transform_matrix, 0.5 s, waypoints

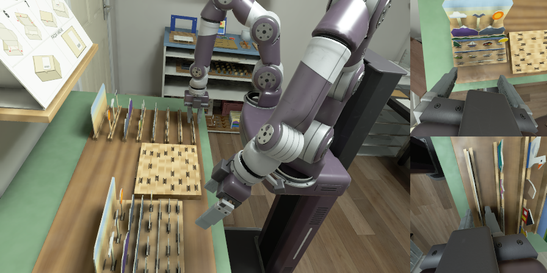R 295 -263 53, -1 1 -100, 100 2 -1, 30. L 302 317 205, 44 -11 -89, -24 -97 0, 94. Base. Camera 399 721 675, -13 -80 -58, -99 7 13
right matrix: -0.024 1.000 -0.010 0.295 1.000 0.024 0.008 -0.263 0.008 -0.010 -1.000 0.053; gripper: 0.030
left matrix: 0.865 -0.243 0.439 0.302 -0.218 -0.970 -0.108 0.317 0.452 -0.002 -0.892 0.205; gripper: 0.094
base: 0.000 0.000 0.000

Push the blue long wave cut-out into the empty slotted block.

right matrix: -0.021 1.000 -0.006 0.296 1.000 0.021 0.007 -0.264 0.007 -0.006 -1.000 0.041
left matrix: 0.865 -0.243 0.439 0.302 -0.218 -0.970 -0.108 0.317 0.453 -0.002 -0.892 0.205
